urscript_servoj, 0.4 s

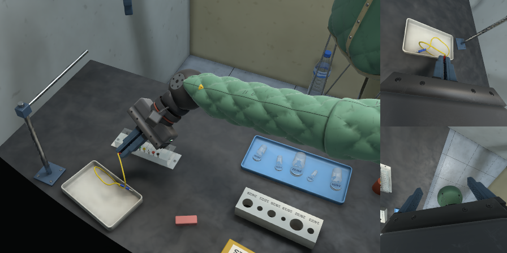R joints 98 30 -85 92 -83 98 -117, 820 -53 233, 0 0 -100, 0 -100 0, 110. L joints 110 56 -123 112 39 -59 -62, 871 362 89, 75 17 -64, 48 -80 36, 4. Torso joints 548. Camera 826 968 802, -12 -67 -73, -99 17 0
servoj([1.7149, 0.5192, -1.4874, 1.6074, -1.4464, 1.7167, -2.0393]) # right
rq_move(0) # right
servoj([1.9225, 0.9789, -2.1527, 1.9571, 0.6852, -1.0212, -1.0860]) # left
rq_move(245) # left
set_torso([0.548])

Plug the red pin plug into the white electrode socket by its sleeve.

servoj([1.7133, 0.5196, -1.4884, 1.6081, -1.4478, 1.7153, -2.0389]) # right
servoj([1.8215, 0.9516, -2.1725, 2.1141, 0.1738, -1.3465, -1.1093]) # left
rq_move(255) # left
set_torso([0.549])
